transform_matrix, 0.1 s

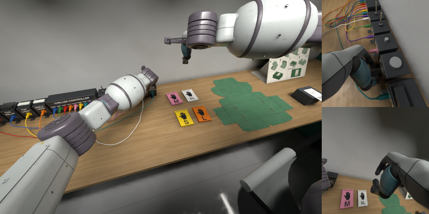R 662 -415 369, 29 -19 -94, 78 -52 35, 6, tips 24 39 133, 27 77 136, 9 54 93. L 842 -222 35, 35 -39 -85, -11 -92 37, 0, tips 24 -44 133, 27 -71 135, 9 -55 80. Base. Head -27 47. Camera 178 -36 658, 61 -31 -73, -45 -89 0
right matrix: 0.559 0.776 0.291 0.662 0.829 -0.525 -0.193 -0.415 0.003 0.349 -0.937 0.369; gripper: 0.006; thumb: 0.024 0.039 0.133; index: 0.027 0.077 0.136; middle: 0.009 0.054 0.093
left matrix: 0.931 -0.110 0.347 0.842 0.035 -0.922 -0.387 -0.222 0.362 0.372 -0.855 0.035; gripper: 0.000; thumb: 0.024 -0.044 0.133; index: 0.027 -0.071 0.135; middle: 0.009 -0.055 0.080
base: 0.000 0.000 0.000
head: -0.470 0.821

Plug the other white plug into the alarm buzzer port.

right matrix: 0.559 0.777 0.291 0.663 0.829 -0.525 -0.193 -0.415 0.003 0.349 -0.937 0.368; index: 0.026 0.078 0.135
left matrix: 0.934 -0.099 0.344 0.847 0.042 -0.924 -0.380 -0.223 0.355 0.369 -0.859 0.035; thumb: 0.029 -0.069 0.118; index: 0.032 -0.048 0.120; middle: 0.009 -0.055 0.079
